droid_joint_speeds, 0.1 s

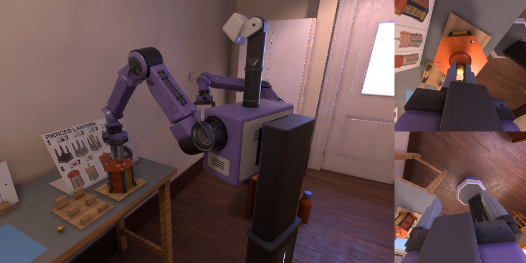R joints 108 44 88 101 64 121 -135, 488 -159 267, 0 0 -100, -48 -88 0, 94. L joints 151 16 -9 103 2 -54 -46, 489 366 163, 0 0 -100, -81 -59 0, 19. Torso joints 786. Base. Camera -436 672 607, 72 -61 -33, -64 -77 1

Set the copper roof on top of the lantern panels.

[0.00, -0.01, 0.00, -0.01, 0.00, 0.00, 0.00, 0.00, -0.01, 0.01, 0.00, -0.01, 0.00, 0.00, 0.00, 0.62, 0.000, 0.000, 0.000, 0.00]
